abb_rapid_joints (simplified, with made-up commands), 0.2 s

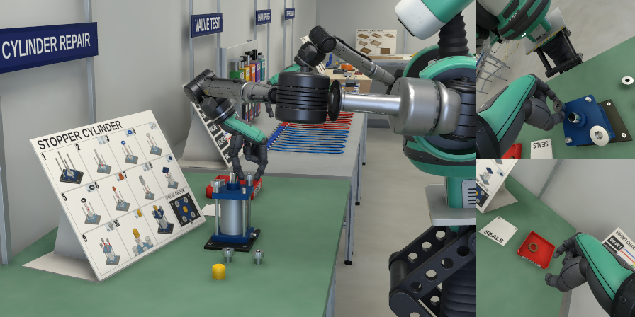R joints 46 74 -18 128 69 -89 42, 444 -291 231, 0 0 -100, 100 -1 0, 22, tips 15 22 124, 15 73 126, 7 44 74, -10 40 66, -21 39 59. L joints 102 20 -97 68 130 -106 -117, 461 67 146, 0 0 -100, 98 21 0, 9, tips 15 -29 124, 15 -63 125, 7 -45 62, -10 -43 56, -22 -42 51. Torso joints 268. Base. Camera 178 1563 525, 20 -96 -22, -98 -20 0
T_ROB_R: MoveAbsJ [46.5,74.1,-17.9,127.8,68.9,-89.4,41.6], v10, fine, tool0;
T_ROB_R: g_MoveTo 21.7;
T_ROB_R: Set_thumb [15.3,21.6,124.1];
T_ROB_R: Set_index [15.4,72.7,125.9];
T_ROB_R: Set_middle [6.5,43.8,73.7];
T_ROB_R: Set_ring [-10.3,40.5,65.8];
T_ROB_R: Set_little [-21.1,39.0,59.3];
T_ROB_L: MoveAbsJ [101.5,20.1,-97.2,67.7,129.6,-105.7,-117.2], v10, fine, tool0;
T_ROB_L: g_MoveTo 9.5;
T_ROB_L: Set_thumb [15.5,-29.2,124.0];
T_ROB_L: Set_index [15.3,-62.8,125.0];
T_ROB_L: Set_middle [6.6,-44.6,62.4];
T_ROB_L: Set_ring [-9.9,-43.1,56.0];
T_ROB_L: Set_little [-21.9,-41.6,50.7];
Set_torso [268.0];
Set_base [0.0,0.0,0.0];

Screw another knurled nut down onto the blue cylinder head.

T_ROB_R: MoveAbsJ [46.6,73.9,-17.9,127.8,68.9,-89.6,41.7], v10, fine, tool0;
T_ROB_R: Set_thumb [15.1,21.1,124.1];
T_ROB_R: Set_index [15.4,71.8,125.9];
T_ROB_R: Set_middle [6.5,44.0,73.6];
T_ROB_R: Set_ring [-10.4,40.6,65.0];
T_ROB_R: Set_little [-21.1,39.7,58.5];
T_ROB_L: MoveAbsJ [101.5,22.5,-96.6,69.8,130.4,-102.8,-111.6], v50, fine, tool0;
T_ROB_L: g_MoveTo 0.0;
T_ROB_L: Set_thumb [15.4,-30.2,123.5];
T_ROB_L: Set_index [15.3,-61.9,124.5];
T_ROB_L: Set_middle [6.6,-44.9,63.3];
T_ROB_L: Set_ring [-10.1,-42.6,55.8];
T_ROB_L: Set_little [-21.6,-41.6,50.7];
Set_base [0.1,-0.1,0.0];
